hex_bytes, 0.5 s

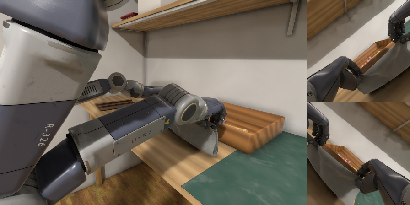R 172 207 495, 35 85 41, 55 -53 64, 1, tips 16 41 122, 21 57 124, 4 58 124, -13 54 122, -27 57 109. L 59 208 654, 49 85 20, -79 53 -32, 0, tips 16 -42 122, 21 -57 125, 4 -56 124, -13 -53 121, -28 -55 109. Base. Camera 1070, 0 27 96, 100 -1 0

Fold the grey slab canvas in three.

86A5EC8469AF80A807FFF800800800800800800800800800800800800800800800874A1C83E6668007FEFFF800800800800800800800800800800800800800800800800800800
